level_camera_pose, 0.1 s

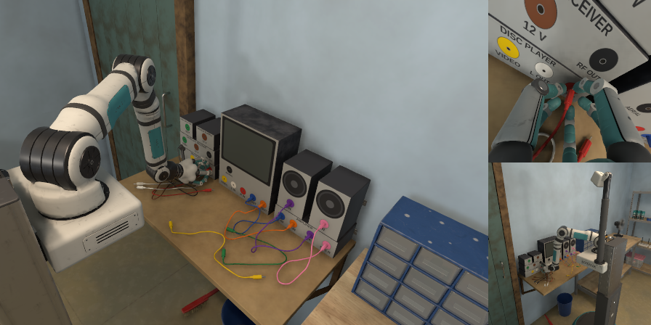R -119 807 1139, 63 42 65, 60 28 -75, 30, tips 0 -22 147, 23 -8 147, 13 19 147, -14 20 147, -23 -7 147. Base. Camera 853, 4 55 83, 100 -7 0
R470702535563542565560528425030t500500500i500500500m500500500r500500500l500500500 B500500500

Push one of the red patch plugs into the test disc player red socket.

R470702535563542565560528425021t500506500i494502500m497496500r503495500l505502500
